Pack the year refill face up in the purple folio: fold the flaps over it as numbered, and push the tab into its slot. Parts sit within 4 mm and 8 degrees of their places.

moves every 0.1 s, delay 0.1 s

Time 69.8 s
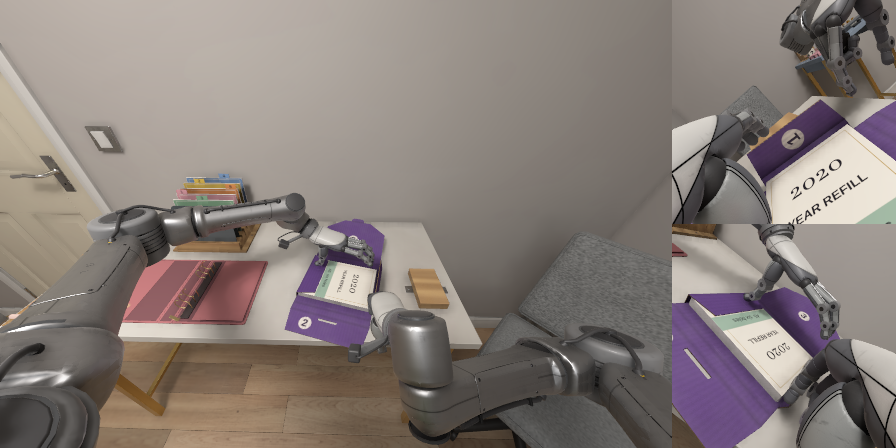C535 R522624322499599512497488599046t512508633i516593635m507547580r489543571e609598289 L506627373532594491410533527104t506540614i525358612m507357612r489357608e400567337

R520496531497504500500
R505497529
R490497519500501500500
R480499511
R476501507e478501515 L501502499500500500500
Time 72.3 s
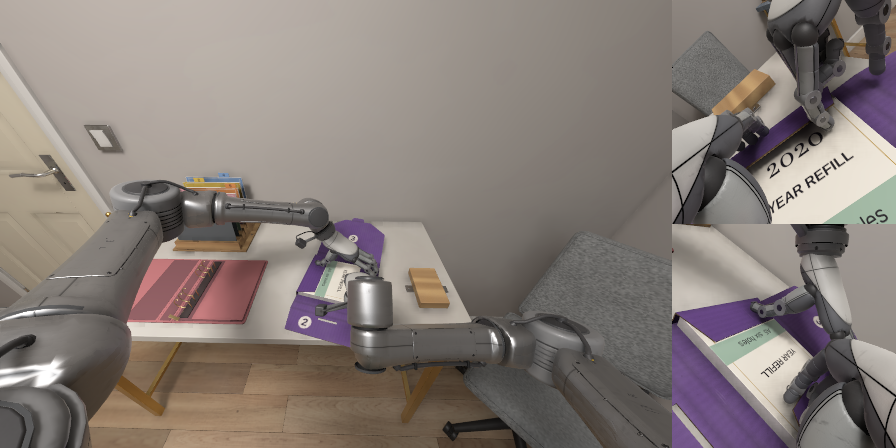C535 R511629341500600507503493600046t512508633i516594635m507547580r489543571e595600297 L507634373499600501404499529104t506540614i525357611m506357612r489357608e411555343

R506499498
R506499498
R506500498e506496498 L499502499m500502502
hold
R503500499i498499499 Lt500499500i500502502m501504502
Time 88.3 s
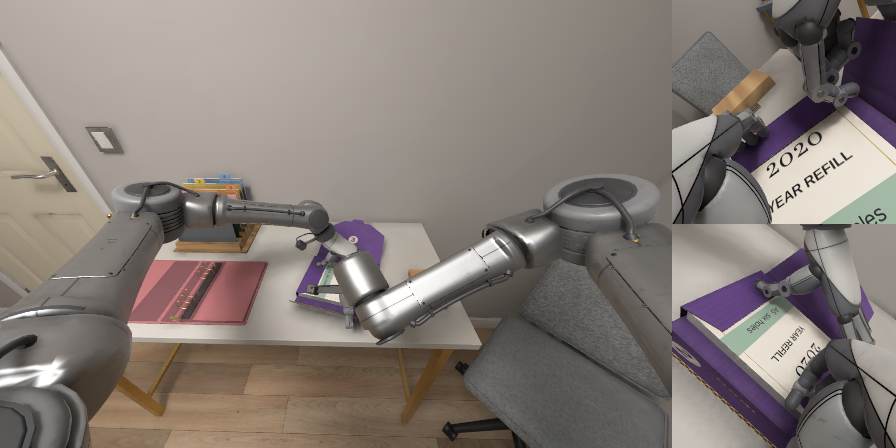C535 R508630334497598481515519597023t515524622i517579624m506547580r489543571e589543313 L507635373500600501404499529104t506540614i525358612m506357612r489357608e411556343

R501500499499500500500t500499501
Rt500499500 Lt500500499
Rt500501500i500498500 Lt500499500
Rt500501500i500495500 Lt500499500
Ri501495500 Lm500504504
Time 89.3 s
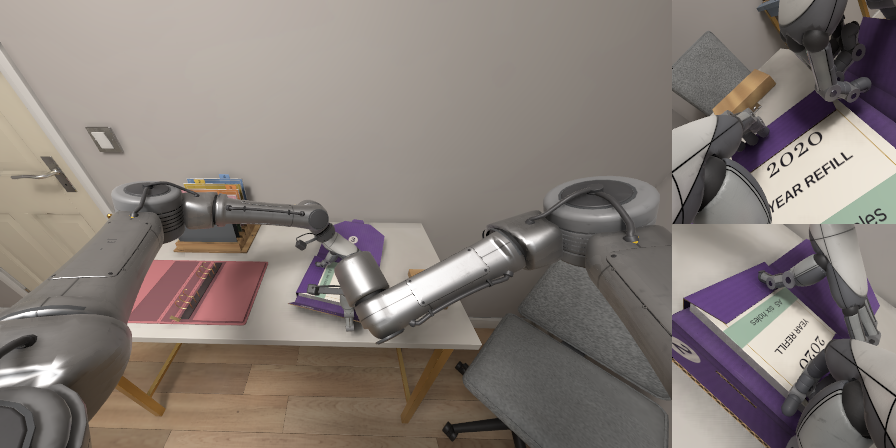C535 R508630334497598480515521597019t515523623i518571624m506547580r489543571e590543313 L507635373500600501404499528104t506539614i525358612m507357612r489357608e411556343

Ri501494500
Ri501494500
Ri501494500
Ri500494500
Ri500494500 Lm499505504
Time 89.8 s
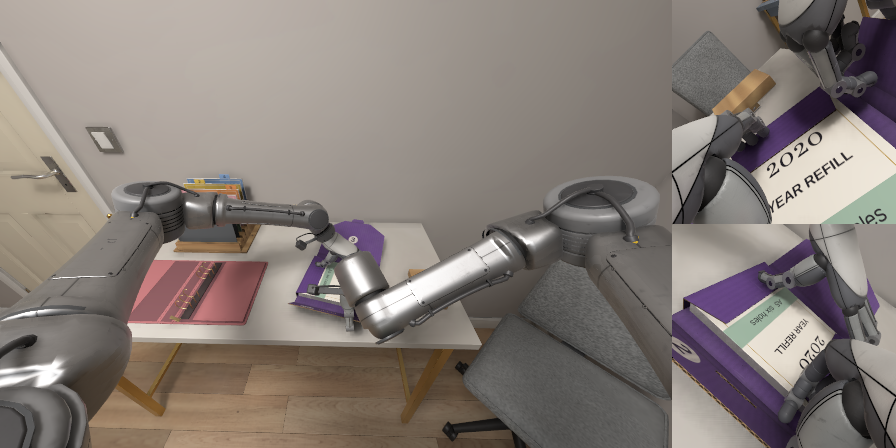C535 R508630334497598480515521597015t515523623i519563625m506547580r489543571e590543313 L507635373500600501404499529104t506539614i525358612m507357612r489357608e411556343

Ri501494499
Rt500503499i500497498
Rt501508498i501494496m500500499r500500498
Rt501514497i502490494m500500496r500500497
Rt501517496i503487492r500500497
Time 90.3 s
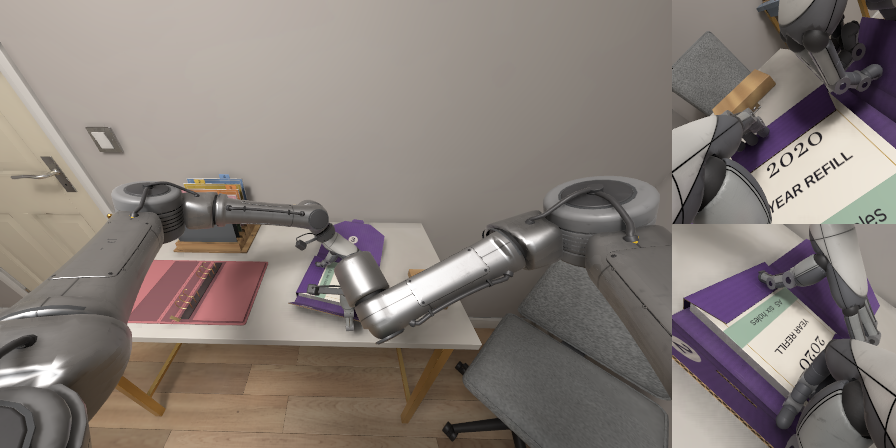C535 R508630334497598480515521597008t516527622i520556622m506547579r489543570e590543313 L507635373500600501404499529104t506539614i525358612m506357612r489357608e411556343

Rt501515496m500500497r500500497
R500502499497499501500t501515496i503487493m500500497r500500497e501498499
R501504500494499501500t501515496m500500497r500500497
R501506502491500501500t501515496m500500497r500501497
R501508503489500501500t500515496m500500497r500501497
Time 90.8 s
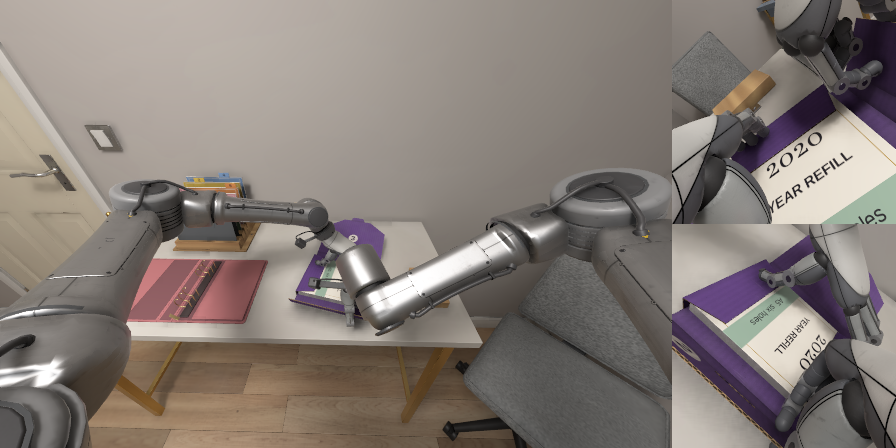C535 R509628335496597475515525596003t516530621i520553621m507547573r489544565e590540313 L507634373500600501404500529104t506539614i525358612m506357612r489357608e411555343

R501510503488499502500t501515496i502489495m500500497r500501497
R501511503489499502500t501515496i502491496m500500497r500501497
R502511504490500501500t501515496m500501497
R502510504490500501500t501516496r500501499
R501508503493499501500t501519495i501492496r500501499
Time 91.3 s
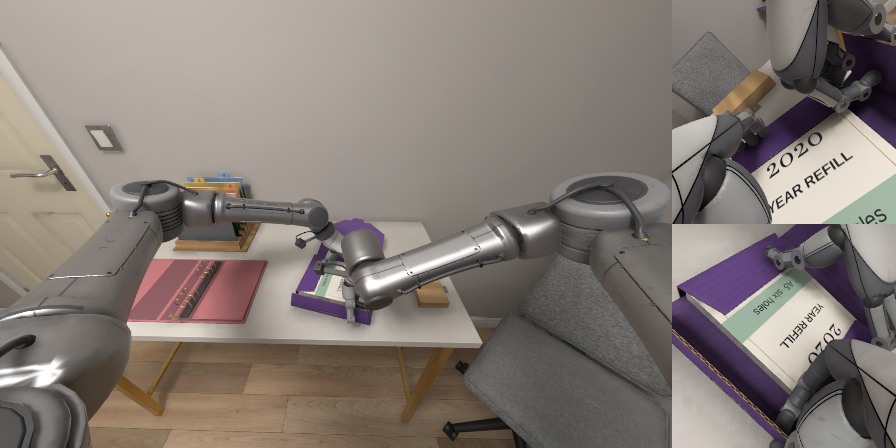C535 R509631336494590458514543589001t517531621i521548619m507548569r489545561e590542313 L507634373500600501404500529104t506539614i525358612m506357612r489357608e411555343

R501505501t501518495 Lm500505503
R501499501t501518495i502491496
R501493503t501516495i502490495
R502491504499500500500t501516495i502489493e499493500
R502492505498500501500t501516495e499493500
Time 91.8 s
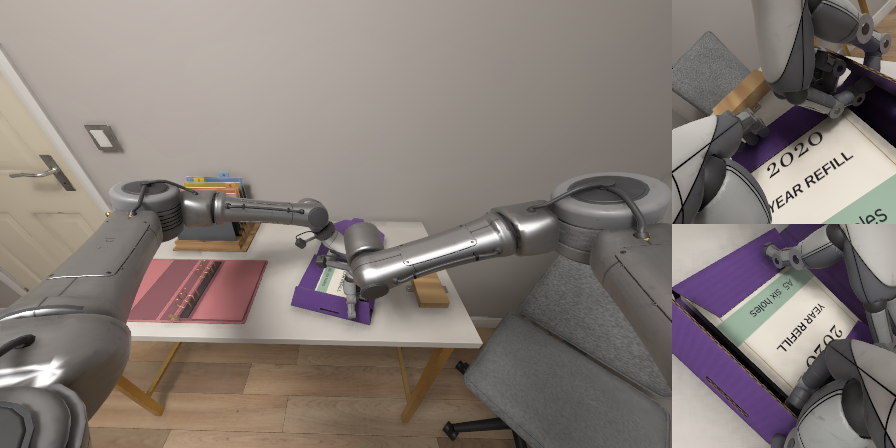C535 R510630338493588454513547587000t517535621i521548621m507548568r489546560e590542313 L507634373500600501404499528104t506539614i525358612m507357612r489357608e411555343

R502494508497500501500t501516494
R503496510t501516494
R503498511499500500500t501516494
R503500511t501516494
R503501508t501517494
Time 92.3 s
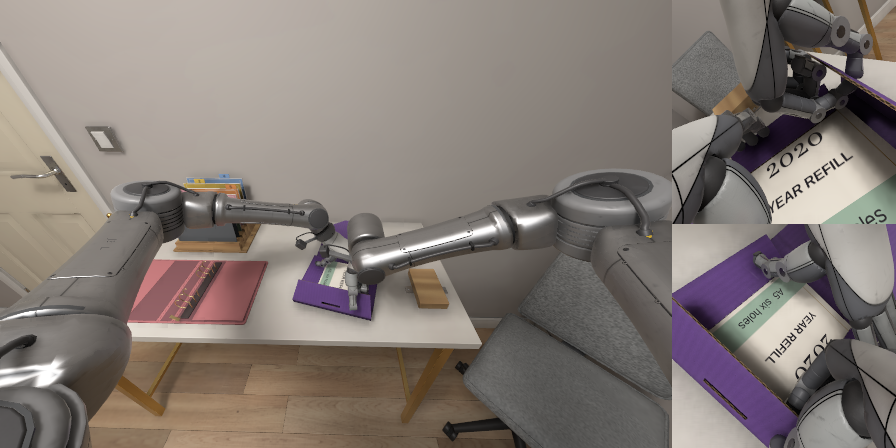C535 R511629342492586450513550585000t517534622i521548621m507549568r489546560e590540313 L507635373500600501404499528104t506539614i525358612m506357612r489357608e411556343

Rt501518494i502491494
Rt501518494
Rt501518494
R501501501t501516495i502492495
R501499500503499499500t501507498i501497498
R500498499505499499500t500499500i500501500
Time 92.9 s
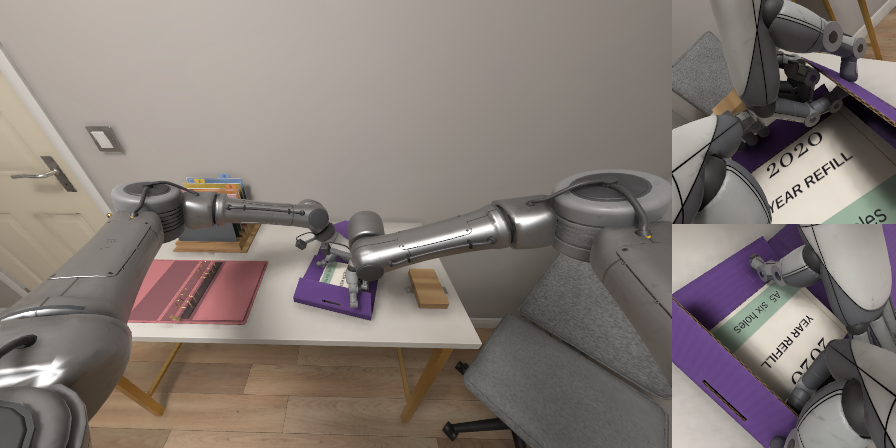C535 R511629343492586450513550585000t517533622i521547621m507549568r489546560e590541313 L507635373500600501404499529104t506539614i525358612m506357612r489357608e411556343

R500496499507499499500
R500494498507499499500 Lm499505504
R500488497511500498500t500500499i500501500 Lt500499501
R500481495515500498500t500498500i500502501
R500478494517499498500t499494500i499508502m500500502r500499502
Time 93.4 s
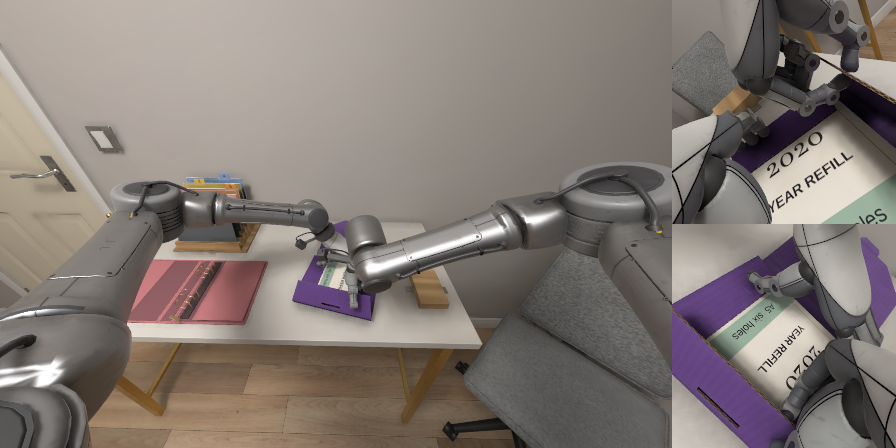C535 R511625343495593465514536592002t516530622i521549621m507549568r489546560e591538312 L507635373500600501404500528104t506540614i525358612m507357612r489357608e411556343

R500479494517498498500t498490500i497516502m500499506r500499506e502486497
R501482492516495499500t498487500i497521501m500498508r500498508
R502486491514491500500t498489504i497521501m500500505r500498507
R503491490512487501500t499494504i498515500m500501504r500499505
R504494490511486501500t500499502m500500504
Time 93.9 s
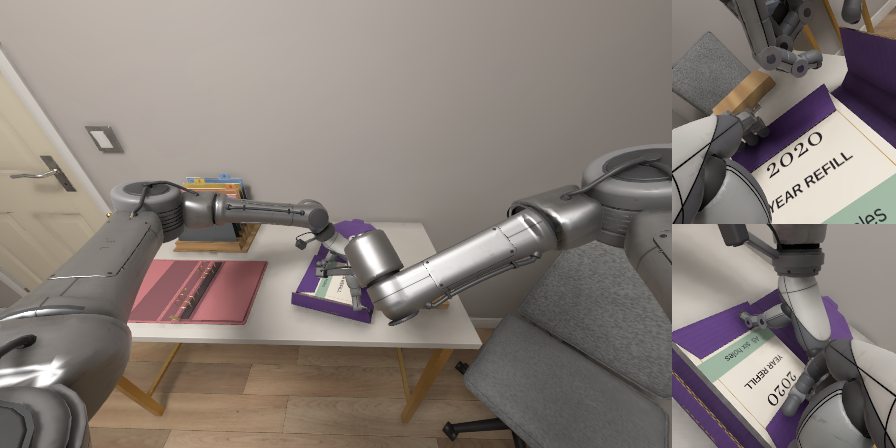C535 R512616340499600493504507600029t514515624i518574624m507547576r489544569e594532310 L507635373500600501404500529104t506540614i525358612m506357612r489357608e411556343

R505496490509485501500t500501500m500499504r500500502
R504498490508484501500
R504499490508484501500t501501498m500500501e520507491
R504499489508484501500t501502497e520507490
R505499489507484501500t501503497e523509488
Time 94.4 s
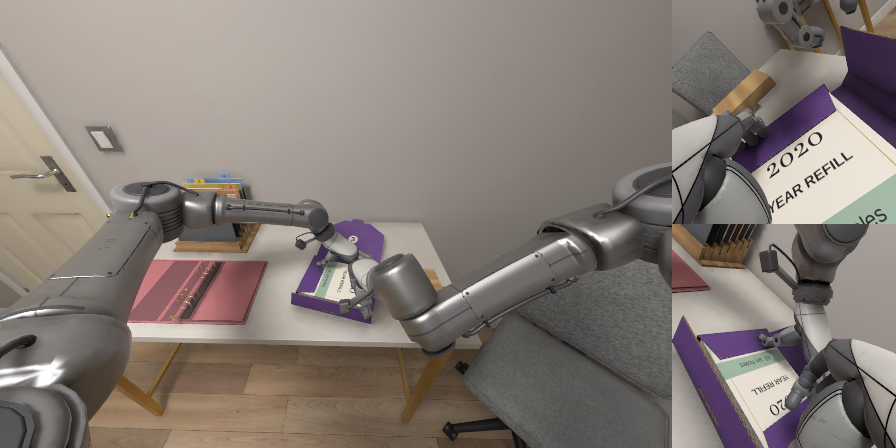C535 R513614336497599510476490596030t514517624i517579623m507547580r489543571e603535306 L507635373500600501404500529104t506540614i525358612m506357612r489357608e411556343

R505499490507484501500e523510487
R505499491507483502500t501503499e523509485
R505500490507483502500e523509484
R505499491507484501500t501503500e524510484
R505499491507484501500
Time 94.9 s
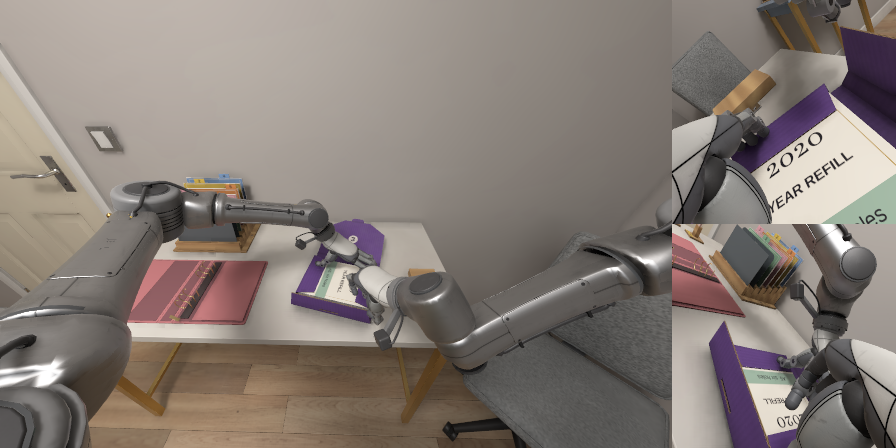C535 R515614332492597521451478584026t515520622i517579623m507547580r489543571e615539298 L507635373500600501404500529104t506540614i525358612m506357612r489357608e411556343

R505499491507484501500
R505500491507484501500
R503500493504489501500
hold
R500499500500499501500
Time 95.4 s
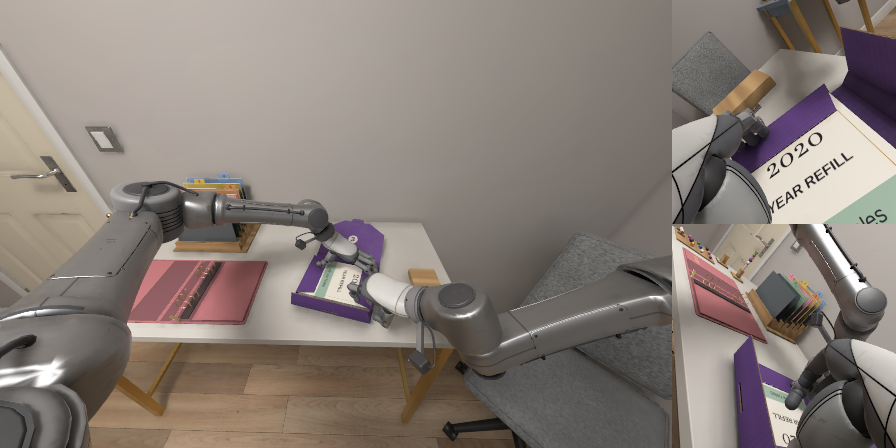C535 R517613328484594529430468564024t515522622i517579623m507547580r489543571e625544290 L506635373500600501404500529104t506540614i525358612m506358612r489357608e411556343

Lm499504503
hold
R500500499
Rt501506502i500508502m500500504
Rt504526505i500530505m499506526r500499514
Rt509554498i503553497m497546554r497519546
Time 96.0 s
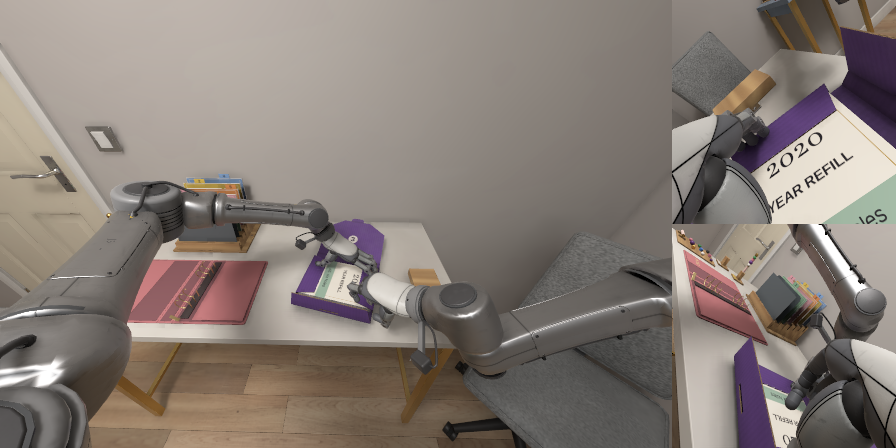C535 R517613328483594529430468564024t515523622i517581624m507547581r489543571e626545289 L507635373500600501404500529104t506540614i525358612m506357612r489357608e411556343

Rt512566485i508561482m493603535r493571555
Rt511553478i509539482m497604505r492604523
Rt507532480i509517489m504566480r495588490
Rt503511491i505508492m504519488
Rt501502497i500498503m503505496
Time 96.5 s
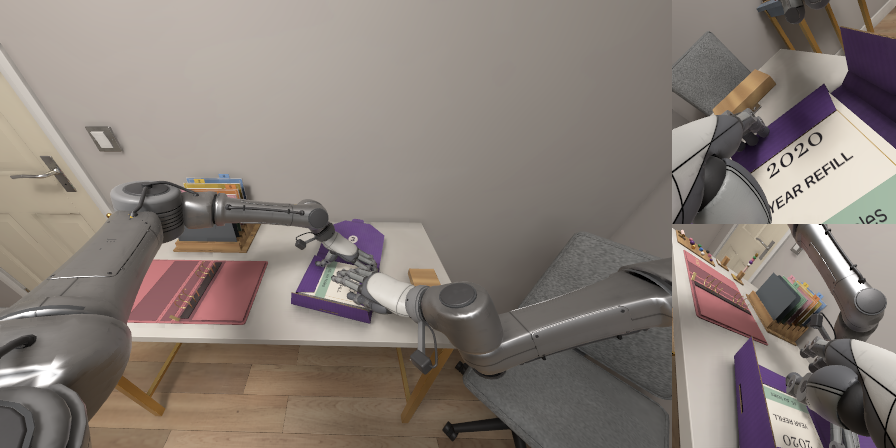C535 R517613328483594529430468564038t529597608i526649611m502655620r481640619e626545289 L507635373500600501404500529104t506540614i525358612m506357612r489357608e411556343

Rt498490500i492469522m500474514r501488509
Rt496472495i489430531m500416511r504434518
Rt494454487i493413519m502394472r507399487
Rt495459484i499433503m503423451r507414451
Ri502467497r505460446
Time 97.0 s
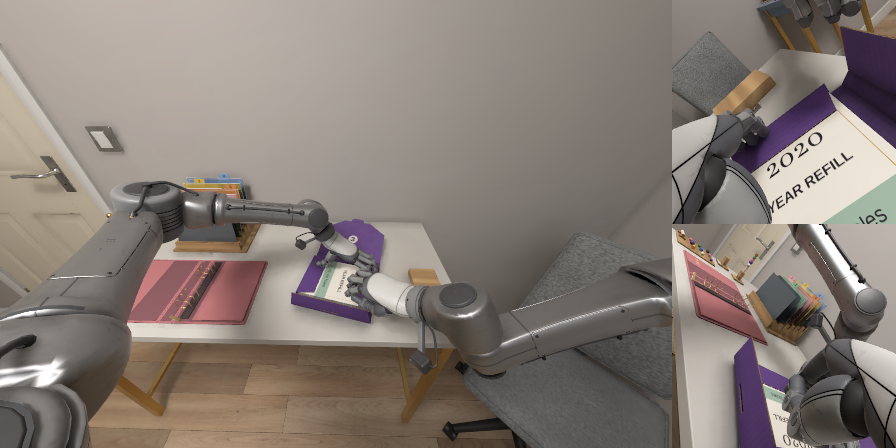C535 R517613328483594529430468564000t525575602i516589639m504575626r485583627e626545289 L507635373500600501404500529104t506540614i525358612m506357612r489357608e411556343

Rt499490492i501490498
Rt499495497i500495499m500499493
Rm500500495r500500497
R499506497504497502500
R499514494509492505500
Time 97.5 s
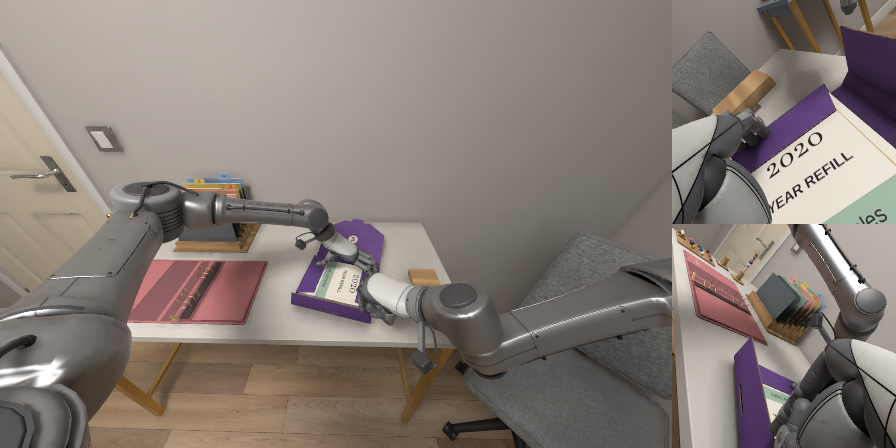C535 R517613328483594529430468564000t523549587i518553635m507547581r490543573e626545289 L507635373500600501404500529104t506540614i525358612m506357612r489357608e411556343

R501520495512489507500e518551478 Lm500504503
R503522498513489507500e518553473
R503522501512488507500
R503521504512488507500
R505513511511489507500
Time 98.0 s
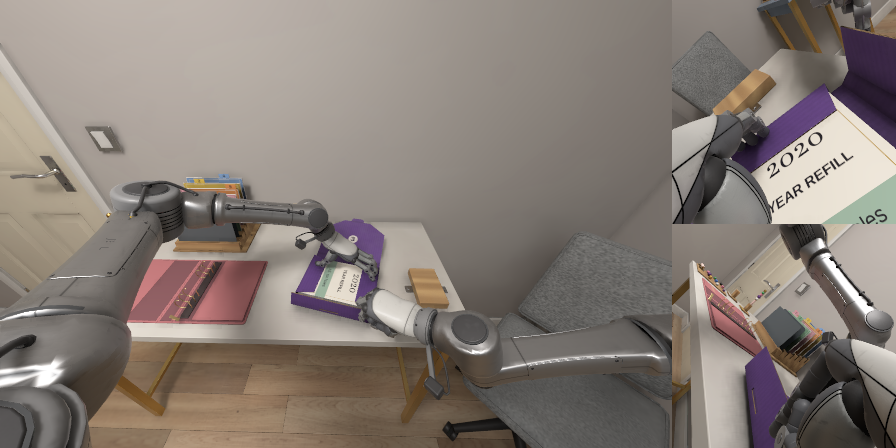C535 R516622327467584543425449542000t523548587i519552635m507547580r490543571e633568278 L506634373500600501404500528104t506540614i525358612m507357612r489357608e411556343

R507504517509489506500 Lm499504503
R508502521509489505500
R509504523508490505500
R510509522506494504500
R507511520504497503500
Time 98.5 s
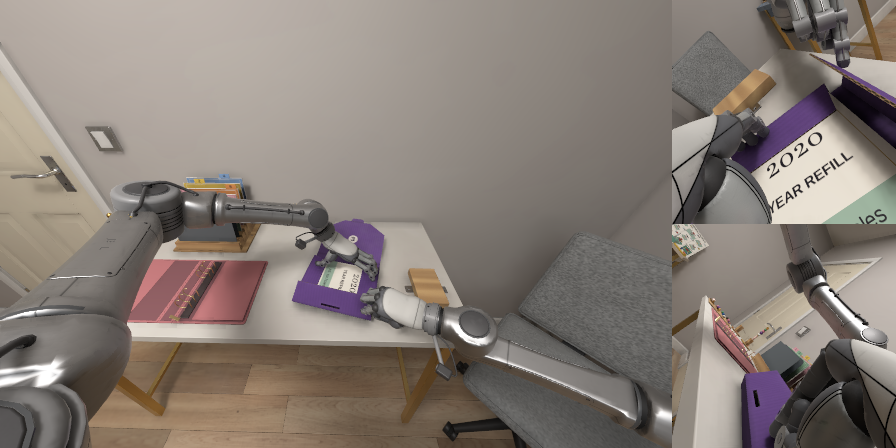C535 R519626336451572548424437516000t523548587i518552635m507547580r490543571e632602258 L506634373500600501404499528104t506540614i525358612m506357612r489357608e411556343

R503509513502499502500
R501504506i500498499
R500501502500500500500 Lt500498502
Ri500497499
hold
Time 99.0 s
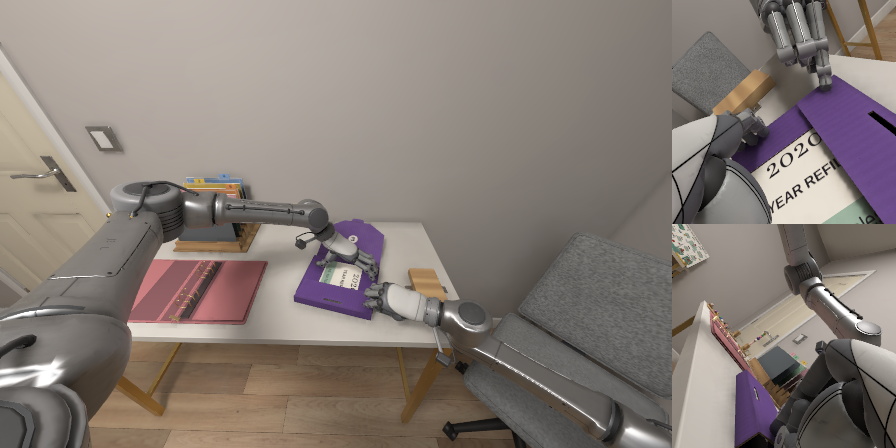C535 R521629342447569549426434512000t523548587i518553635m507547580r490543571e626612255 L507635373500600501404500528104t506540614i525358612m506357612r489357608e411556343

Ri500499500
Ri501497499
R499500499
R499500498i501496499
R499500497i500496499
R499500497
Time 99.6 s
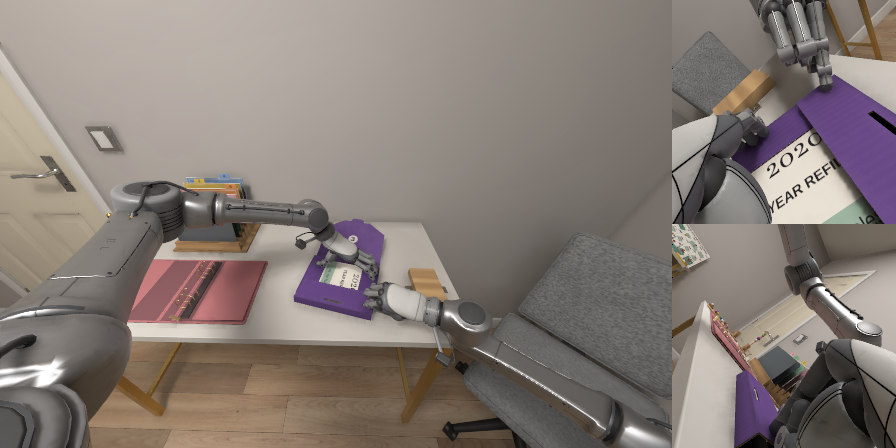C535 R521629342447569549425434512000t523548587i519553635m507547580r490543571e626612255 L507635373500600501404500529104t506540614i525358612m506357612r489357608e411556343

hold
hold
Ri501495498 Lm500504503
hold
R499503499
R499505499i501494498 L500503498
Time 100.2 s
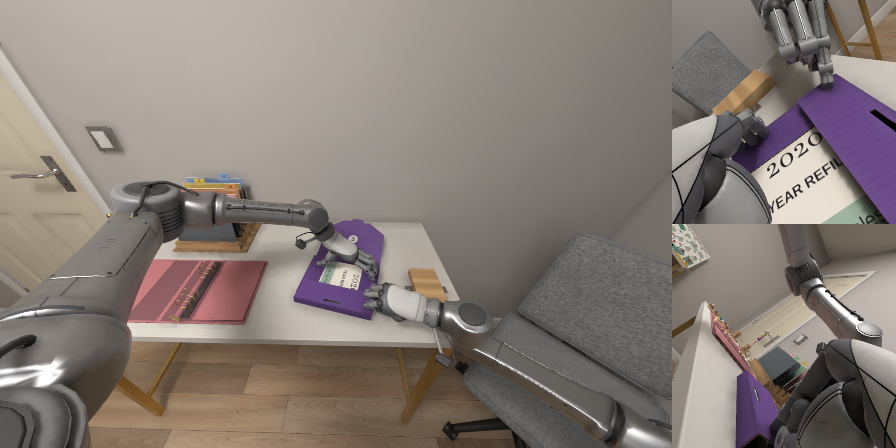C535 R521629341447569549425434512000t523548587i518553635m507547580r490543571e626612254 L507635373500600501404499528104t506539614i525358612m507357612r489357608e411556343

L500494498
L500484499
L500476499500500500500t500499501m500501501
L500476499t500501499m500497498
L500485499
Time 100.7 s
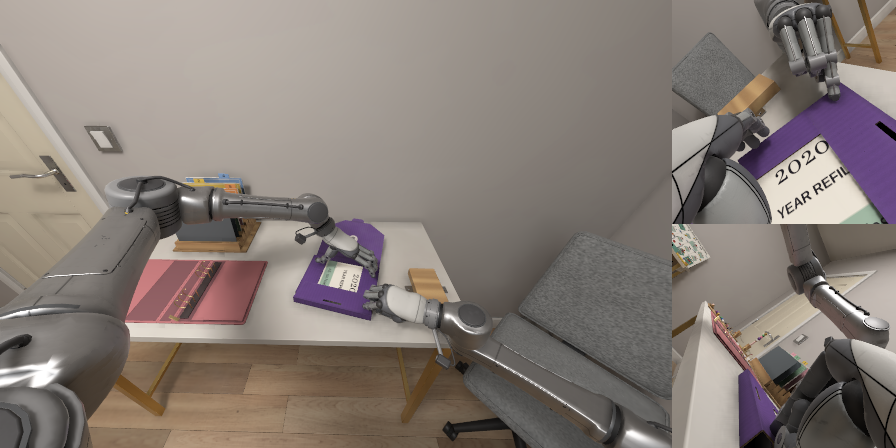C535 R521629341447569549426434512000t523548587i518553635m507547580r490543571e626612254 L506629373499600501404499528104t506538616i525358612m506361615r489357608e410553343

Lm500497498
Lt500501499
L500499499
hold
Ri501493497 Lt500498502i498503504m500508504r500502501
Lt501490509i495512513m498540510r498525512
Lt502481514i493523519m499576495r498571506
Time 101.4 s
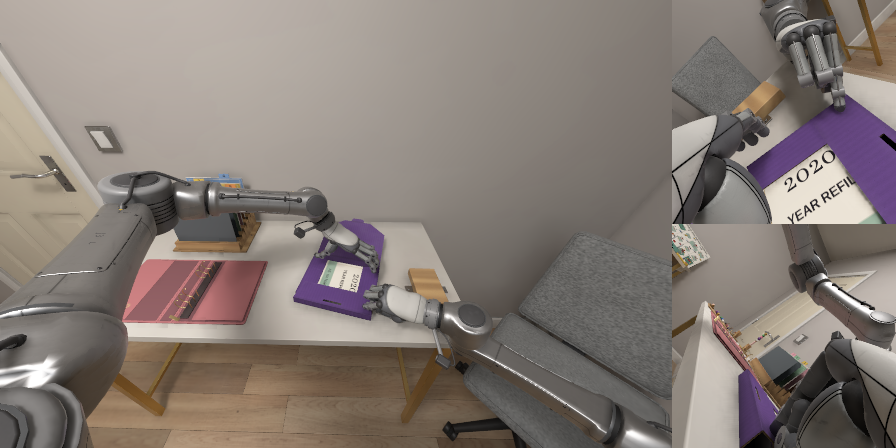C535 R521629341447569549426434512000t523548587i518553635m507547580r490543571e626612254 L506625373499600501404499528104t506539615i525358613m506359613r489357608e409551343

Ri501492497 Lt503475515i494523516m500579472r500591474
R500502499 Lt502481510i496519510m502552463r502568456
Lt501489505m501520475r502529463
Lm501505490r501505484
Lm500502494r501501493
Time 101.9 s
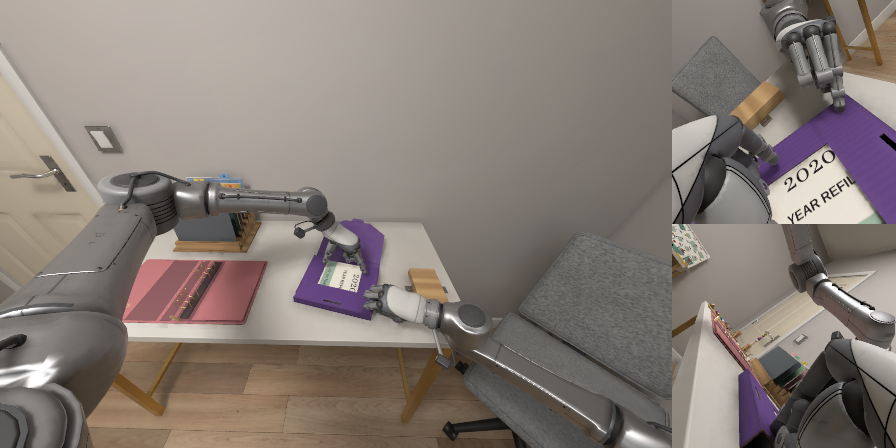C535 R521630341447569549426434512000t523548587i518553635m507547580r490543571e626613254 L506625373499600501404499528077t509512632i516386634m506451587r489456580e410551343

L501499502500499500500t500498501i500506502r501500495
L503497511500492500500t501495501i500510501m500501497
Ri502491496 L505495521500485500500t501492501i500512501r500500498
L506493526500482500500t502490500i500511499e508494503
Ri502490496e497504500 L506493526500482500500t502490500i500509498e509492503
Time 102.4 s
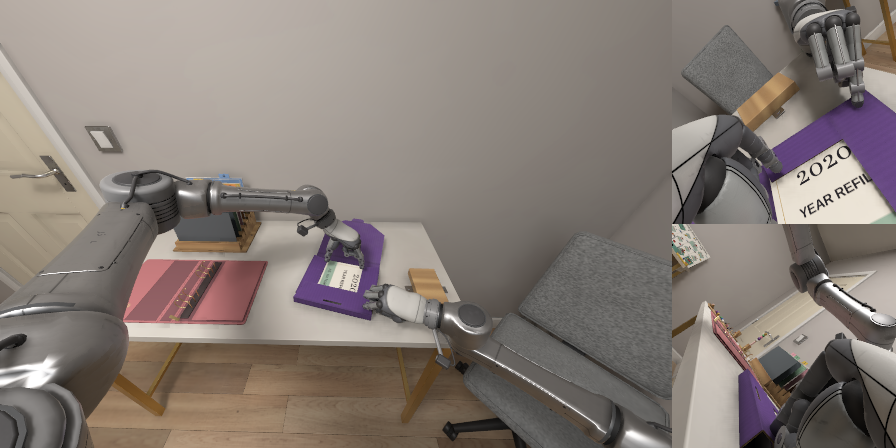C535 R521630341447569549426434512000t523548587i518553635m507547580r490543571e626613254 L507625376499600500402499521066t509507634i516396636m506453581r490456572e411550343

Ri501489496 L506494525501481499500t502490499i500510494e510493504
Ri501489496 L506494525501481499500t502490496e509494503
Ri502488495 L506492525501481500500t502490493i500505495e512492504
Ri502490495 L506494525501481500500t501495495i500503496e513493504
L506494525501481500500t501496495e514493504
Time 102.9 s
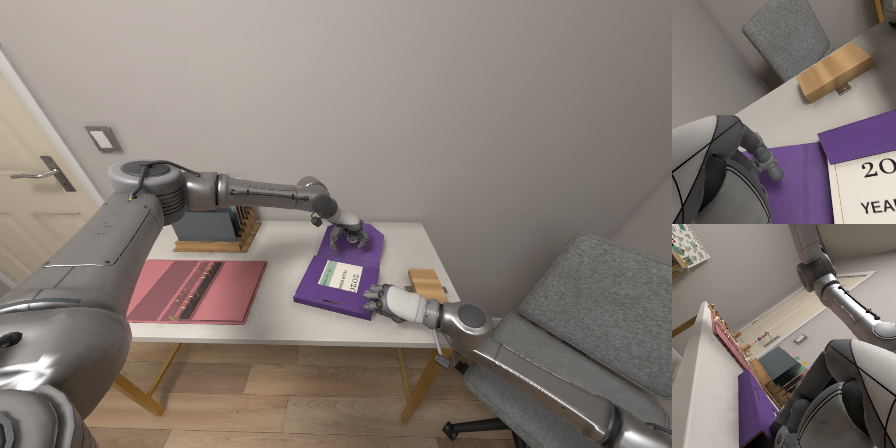C535 R521630341447569549426434511000t523548587i519551634m507547580r490543571e625613253 L511621390500600499401500487042t512490632i516411630m506453581r489456571e415546344

R500502499i502489495 L506494525501481500500t500498500i500503499m500500499
L506494524501481500500t500493500i500507499m500500497r500500498
Ri502488495 L505494524501481500500t500499499i499500500m501500500r500501500
Ri503486494 L506494524501481500500t500498499i500502499m500501500r500500499
L506494525501481500500t500503498i500496500m500500502r500500501
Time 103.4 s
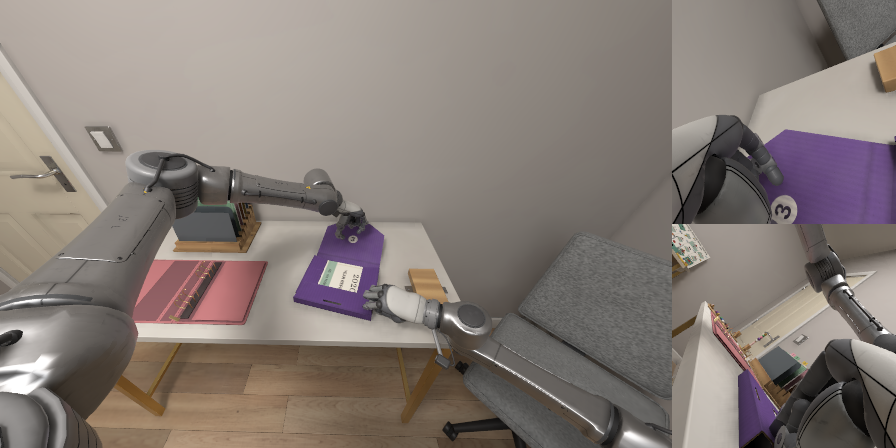C535 R521630341447569549426434511000t523548587i519551634m507547580r490543571e625613253 L514619405500600499413499450030t514482627i516418626m507453579r489457570e422543346

L506494525501481500500
Ri503485493 L506494525501481500500
L506494525501481500500e524503504
L506495526501481500500e530502505
L507497528500482501500
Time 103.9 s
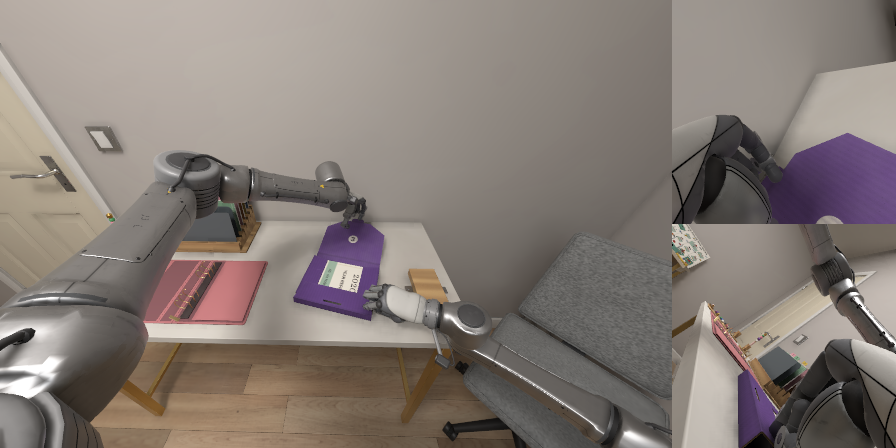C535 R521629341447569549426434511000t523548587i519550634m507547580r490543571e625613253 L518616419500600499436499424035t514484625i516415626m507453581r489457571e432544348

L507501528500483501500
L506513523499489502500
L504522517497495503500
L502518509
L501506502
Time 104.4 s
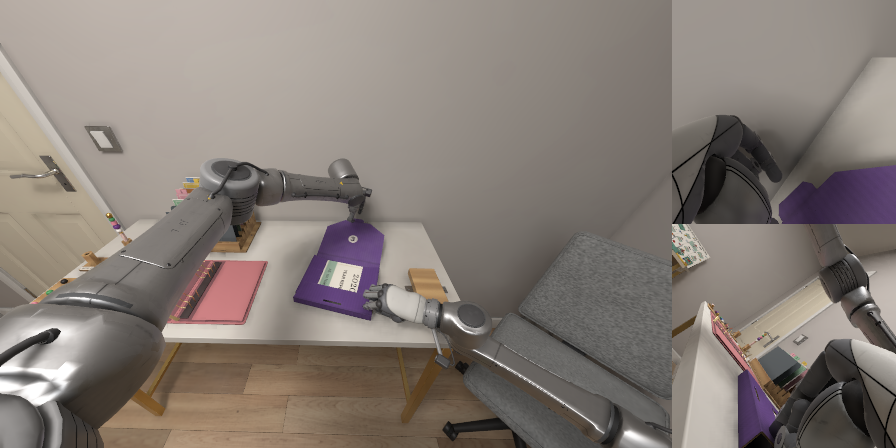C535 R521629341447569549426434511000t523548587i519550634m507547580r490543571e625613253 L521620432498600495455495411035t514485625i516415626m507453581r489457571e450549349

hold
hold
hold
hold
L497513498498500501500
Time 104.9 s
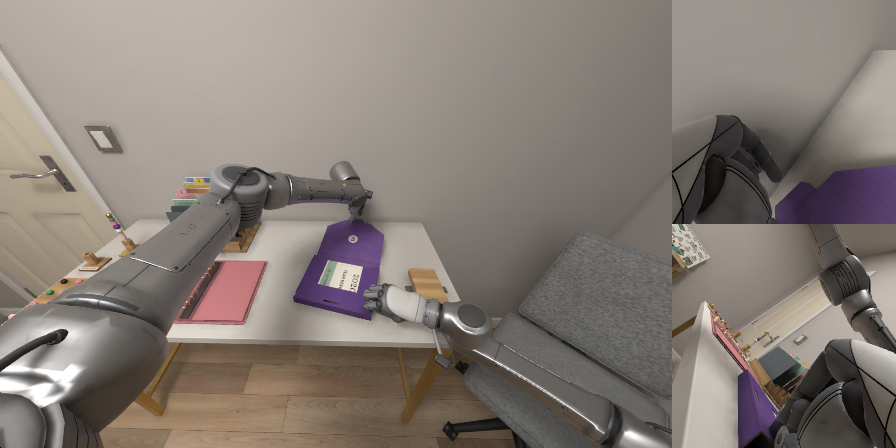C535 R521629341447569549426434511000t523548587i519550634m507547580r490543571e625613253 L522621433497600495456495411035t514485625i516415626m507453581r489457571e452551348

L494525498495500502500
L496528498494500503500
L498522498494500503500
L498514493493500503500
L497505489495500503500
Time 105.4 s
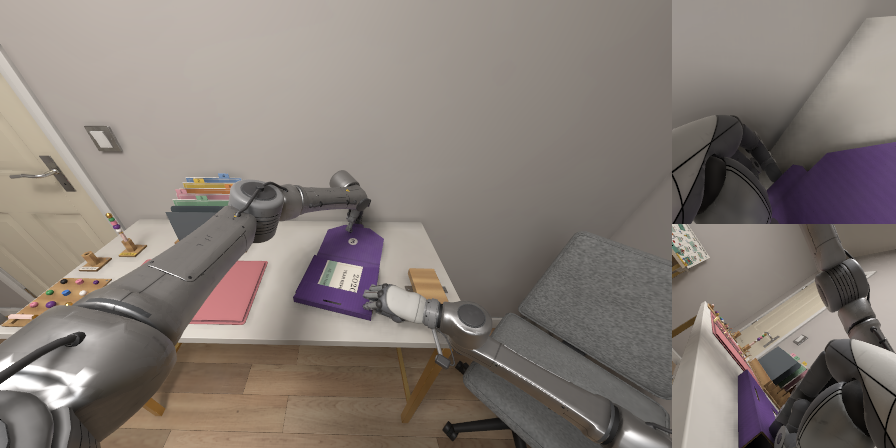C535 R521629341447569549426434511000t523548587i519550634m507547580r490543571e625613253 L520633432493599486456484412035t514484625i516415626m507453581r489457571e459559347

L497501491501500500500
L497501495507500497500e478494504
L497501496509500496500
L498501495509500496500
L498502493509500495500t500500501i500502500
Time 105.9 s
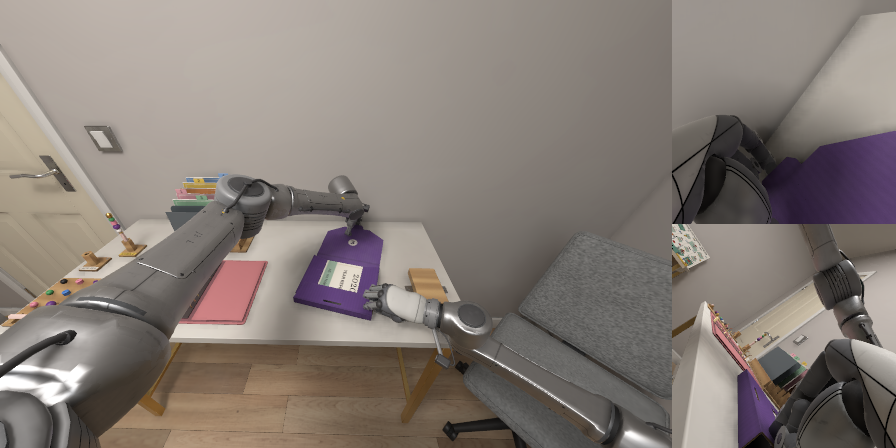C535 R521629341447569549426434511000t523548587i519550634m507547580r490543571e625613253 L519634430495600492456491411035t514484624i516413627m507453581r489457571e452556348

L498504491509501495500
L498503490507501496500
L498503490505500497500t499504501i500504499
L498500490t499505501
L497499489500500499500t499505501i501506499e495497501
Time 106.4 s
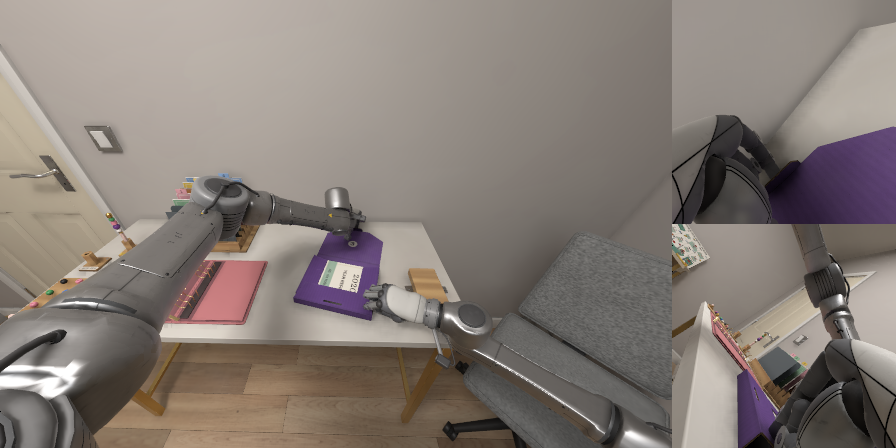C535 R521629341447569549426434511000t523548587i519550634m507547580r490543571e625613253 L518635426501600504455504411033t514481625i515412627m507453581r489457571e440557349

L498500491t499504501e497498500
L499501494
L499501498t500499500i501507499
L498501503i501505499
L496500509498500501500
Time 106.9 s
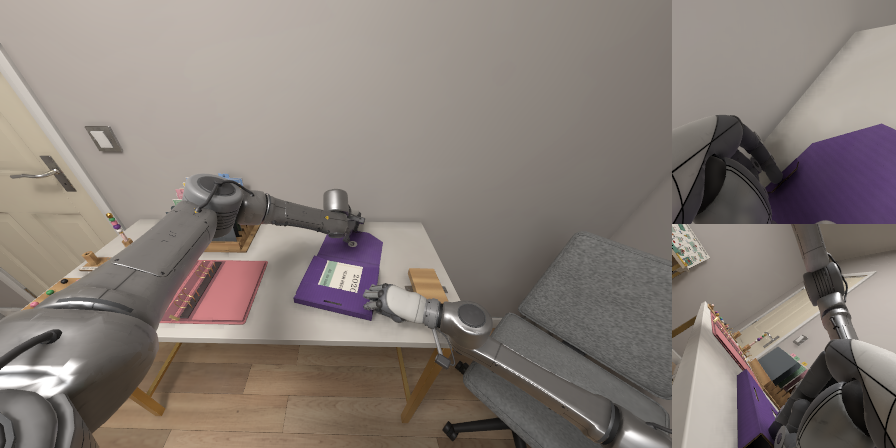C535 R521629341447569549426434511000t523548587i519549633m507547580r490543571e625613254 L517635424502600504455504411034t514485626i516416626m507453581r489457571e437556349

L493499515496500503500i501501500
L491498518492500504500i500499501
L490497516489500505500i500498501
L493495509488500507500i499497501
L497496501487500507500i499497500
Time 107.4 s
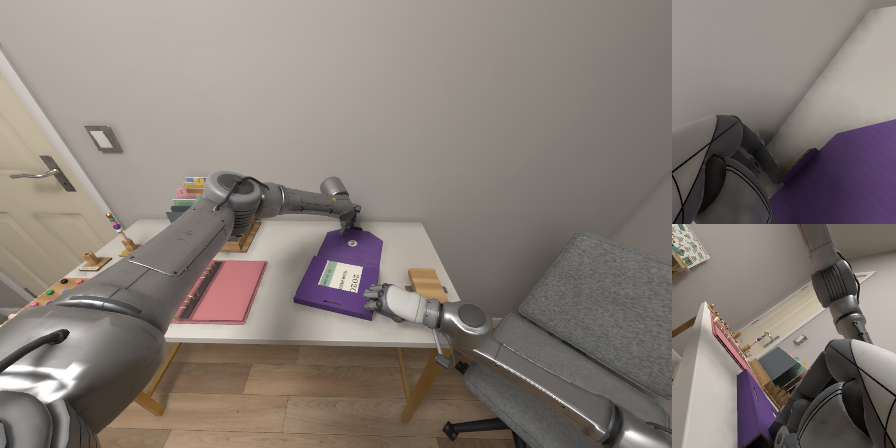C535 R521629341447569549426434511000t523548587i519549633m507547580r490543571e625613253 L513634432495599490455489411033t514485626i517417626m507453581r489457571e447555349

L498497492490500505500
L497498487
L496498491499500501500
L498499496
hold
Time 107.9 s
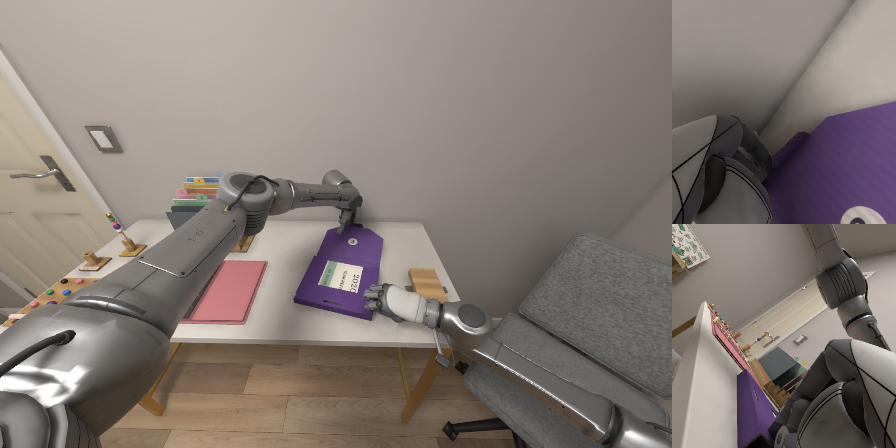C535 R521629341447569549426434511000t523548587i519549633m507547580r490543571e626613253 L512633428490597479456476413034t514484626i516415626m507453581r489457571e454555348

hold
L498486495e497488501
L496471490500499500500
L495461487
L495460484
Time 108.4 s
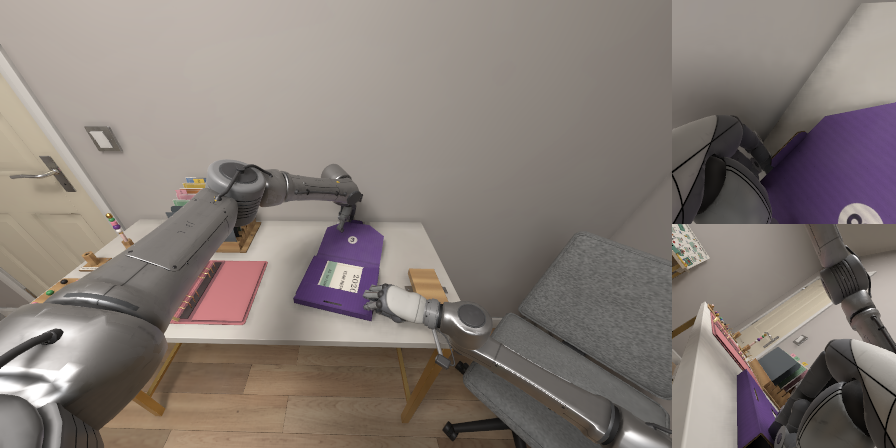C535 R521629340446569549426434511000t523548587i519549633m507547580r490543571e625613253 L511626426490597479457476413035t514484626i516414626m507453581r489457571e450549349

L495459481500500500500
L493459476e476467495
L492460470501500499500e472466493
L491462465502500499500e469467490
L489466460502500499500
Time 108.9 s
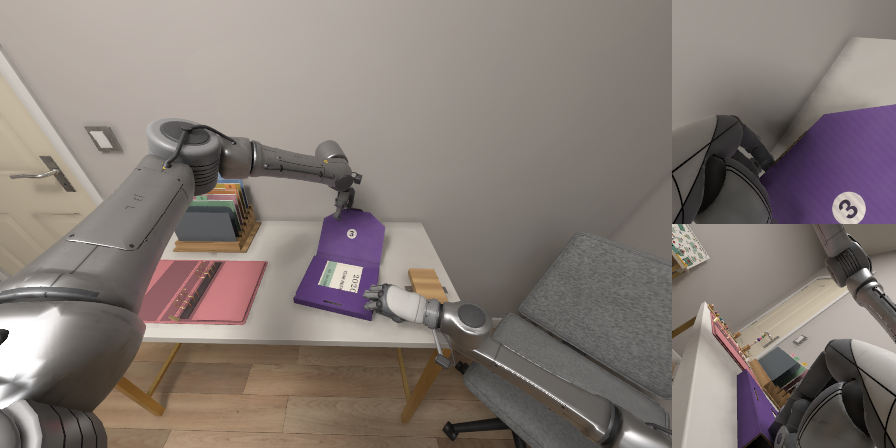C535 R521629341446569549426434511000t523548587i519549633m507547580r490543571e625613253 L507605414490598481457479412035t514484626i516414626m507453581r489457571e435531347

L487470455502500499500
L486477451502500499500
L486483449502500499500e466482483
L487491447501500498500i501502501e469487484
L487498446501500498500e470493485
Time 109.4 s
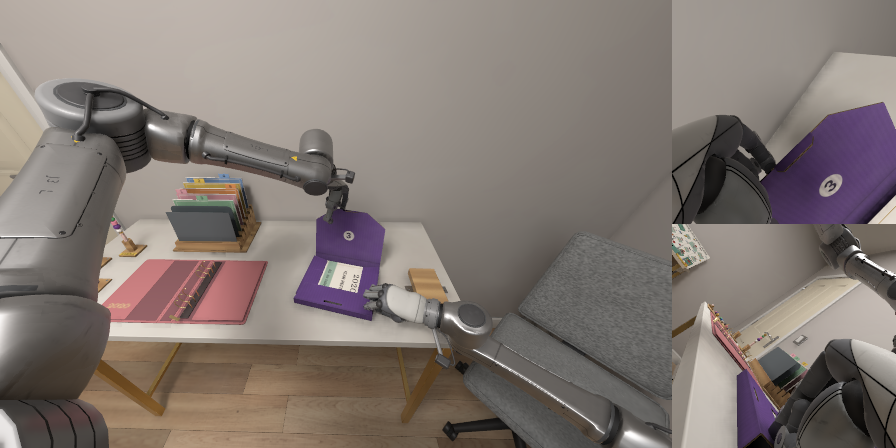C535 R521629341446569549426434511000t523548587i519549633m507547580r490543571e625613253 L501593392493599486457485411035t514484626i516414626m507453581r489457571e415517338

L488505447502500499500
L490511448502500499500i500501500
L493519451502501499500
L496525455502501499500i500501499
L500531460501500499500e498520506
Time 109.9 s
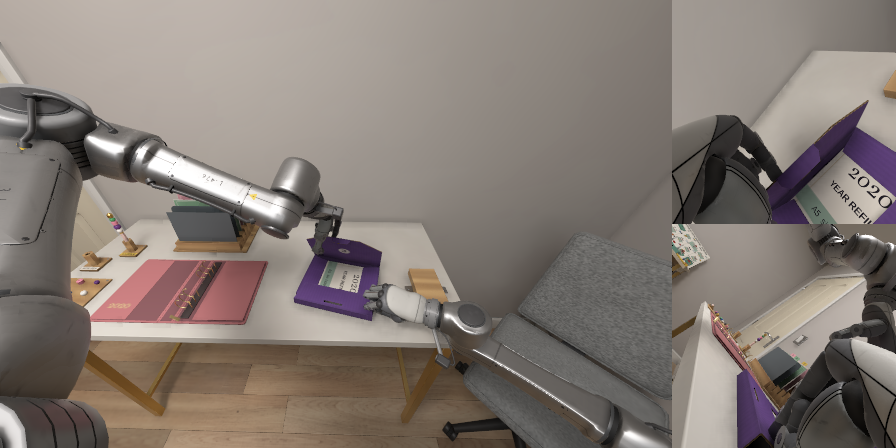C535 R521629341447569549426434511000t523548587i519549633m507547580r490543571e625613254 L495597366496600492456491411035t514484626i516414627m507453581r489457571e401518333

L503536466501500499500e504523510
L505538475501500499500e508530513
L506538483502500499500e509535514
L507534490503500498500e508534512
L507529495504500498500
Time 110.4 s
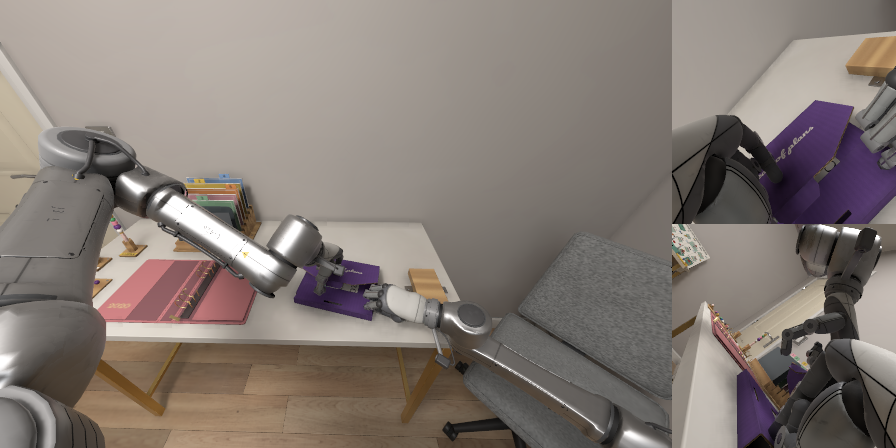C535 R521629341447569549426434511000t523548587i519549633m507547580r490543571e625613254 L496617350498600497456496410034t514484626i517415626m507453581r489457571e402532338

L505517498503500498500i500499500
hold
L500500500
hold
Li499499501
hold
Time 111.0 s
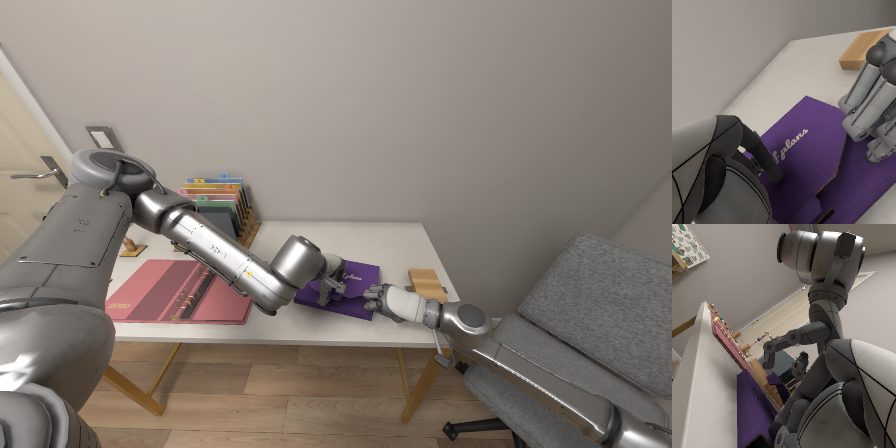C535 R521629341447569549426434511000t523548587i519549633m507547580r490543571e625613254 L498623349500600500456500410035t514484626i516415626m507453581r489457571e404541340

hold
L500500500i500499500
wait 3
L502503503503500499500
L503507505506500498500
L503508504506500497500
L501508502505500498500i501500500
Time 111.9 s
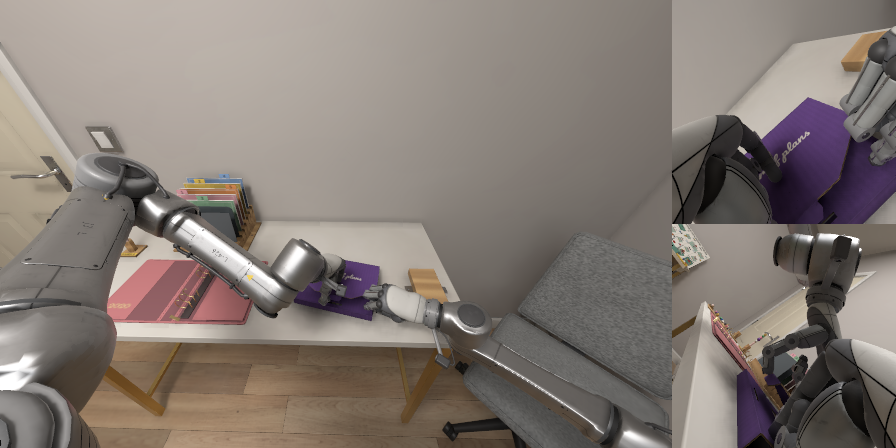C535 R521629341447569549426434511000t523548587i519549633m507547580r490543571e625613254 L499624351502600504456505410035t514484626i516414627m507453581r489457571e404544340

L500507501504500498500
L500508500t500499499
L501507501498500501500
L501505503495500503500i499500500
L502504503493500504500
